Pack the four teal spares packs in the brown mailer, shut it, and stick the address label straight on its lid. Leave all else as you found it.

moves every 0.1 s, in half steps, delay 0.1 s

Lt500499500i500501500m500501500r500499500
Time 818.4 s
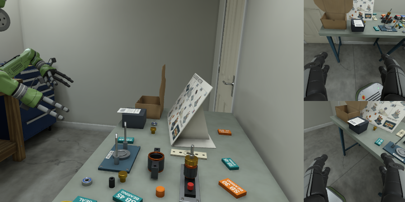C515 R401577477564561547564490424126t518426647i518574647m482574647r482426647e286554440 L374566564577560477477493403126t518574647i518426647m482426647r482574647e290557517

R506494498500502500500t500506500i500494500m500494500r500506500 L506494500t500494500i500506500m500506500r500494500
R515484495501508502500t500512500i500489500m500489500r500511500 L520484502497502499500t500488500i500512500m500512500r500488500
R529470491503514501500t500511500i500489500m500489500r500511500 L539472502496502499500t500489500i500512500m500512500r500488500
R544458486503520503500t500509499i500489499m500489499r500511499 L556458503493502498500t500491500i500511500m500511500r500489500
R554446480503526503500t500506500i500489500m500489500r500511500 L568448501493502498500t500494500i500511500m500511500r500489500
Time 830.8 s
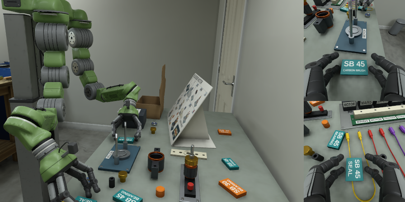C515 R459604374564574480470500404050t518468646i518533646m482533646r482467646e403571461 L475603475497564423400500504079t518549647i518454647m482454647r482546647e418576572

Rt500499500 L497512499t500496500i500504500m500505500r500494500
Lt500499500i500497500m500499500r500501500
hold
Rt500504500i500496500m500497500r500503501 Lt500497500i500503500m500504500r500495501
Rt500505500i500495499m500495500r500504500 Lt500495500r500494501
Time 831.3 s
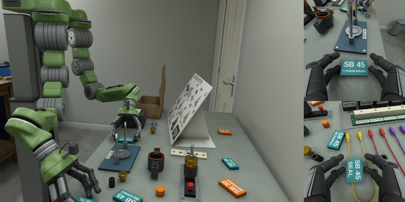C515 R459604374564574480470500404050t518467646i518533647m482532646r482468646e403571460 L475603475497564423400500504074t518545647i518455647m482456646r482546646e418575571

R501510502t500505500i500495499 Lm500504500
Rt500503500i500496500r500505500 Lt500497500
Lt500498500
Rm500498500 L498510501500500500500
Lt500498499i500504499m500505500r500495500
Rt500502500i500497500m500497500r500502500 Lt500494499i500510499m500511500r500489500
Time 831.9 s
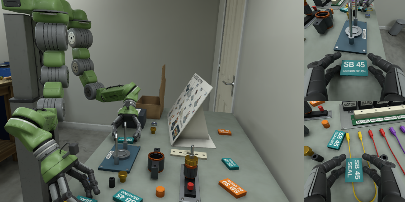C515 R460604374564574480470500404038t518473647i518527647m482529646r482468646e403571460 L474603475497564423400500504064t518540647i518460647m482457646r482545646e418575571

R498504501t500505499i500492498m500492499r500508499 L498506501t500490499i500516498m500517499r500483499
R497488505t500507498i500489497m500489497r500511498 L499490509503494501500t500502501i500497501m500502501r500495501
R500466513t500498500i500503500m500499500r500505500 L501466521503486503500t500505501i500492501r500496501
R509434527t500496501r500505500 L505436541503478503500m500501500r500496500
R517418545499498498500i500508502 L510422564505470503500
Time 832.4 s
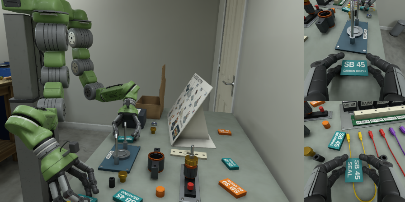C515 R460601374564574480470500405025t518478645i518519645m482527646r482470646e403571461 L475601476500565424400499499056t518537647i518465647m482459647r482542647e417576572

R528416560499496498500r500505500 L514424582506464504500r500495500
R540426569501494497500m500497500r500505500 L519434589506462506500m500504500r500495500
R547436573502492499500r500505500 L523448589506462506500
R552444574502490499500m500496500 L524458591506462506500r500495499
R553448577501490497500m500495499r500505499 L522468594508462506500m500505499
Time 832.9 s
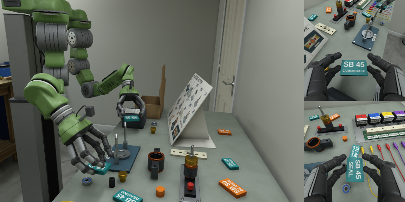C515 R468582390565574482473500404037t518473647i518527647m482530647r482472647e405568467 L480583496520569430405495469063t518539647i518460647m482458647r482541647e411575579

R552450582501490497500m500494499r500505499e509498522 L523474596508460506500m500506499r500495499e483498520
R551454584499490498500e511500522 L521478596508460506500e485500518
R550458587499490498500m500493499 L521484596508462506500m500507499e488500514
R550460587501488497500m500493498r500506498 L520490594508462506500r500494499
R548464589501488497500m500492498 L520494594508460506500
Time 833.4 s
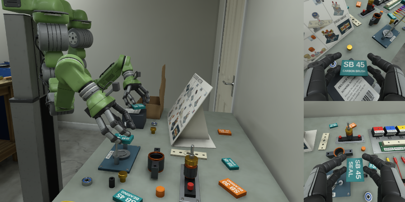C515 R483569411567573487481499402037t518473647i518527647m482529647r482472647e408567474 L487577521538574445422494438063t518539647i518460647m482459646r482541647e407574585

R546466590501488497500 L521496596508460506500m500507500
R545466593501490497500m500492498 L520500599508462506500
R543466593501490497500 L520502601508462506500r500493500
R540470596499488498500m500492498r500507498e510496518 L521502603508460506500m500508500
R536472598499488498500m500492498r500508498e514500517 L522504606509460508500
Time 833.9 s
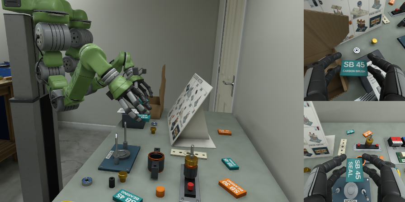C515 R496560435569572494491500400037t518473647i518527647m482528647r482472647e410565480 L493577547549580465448495414063t518539647i518460647m482459647r482541646e403573588

R532474599501488497500 L524506606508462506500r500492500
R529476600502488499500m500491498 L525506601508466506500m500508499r500492499
R523478602502488499500 L522504592508470504500r500491499e516498505
R515480603499490498500r500509498 L516500568505478503500e516500503
R505484606499490498500 L510500543503486501500e511500503
